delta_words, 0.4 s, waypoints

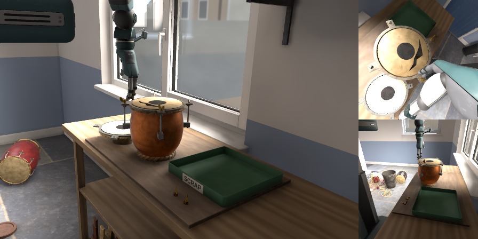R -186 218 1111, -29 80 53, 38 60 -70, 96, tips 15 -12 123, 21 106 124, 4 107 125. Camera 1274, 1 30 96, 100 -4 0

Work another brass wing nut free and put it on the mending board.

R left 38 near 9 ccw 53t500501500i500500500m499500501
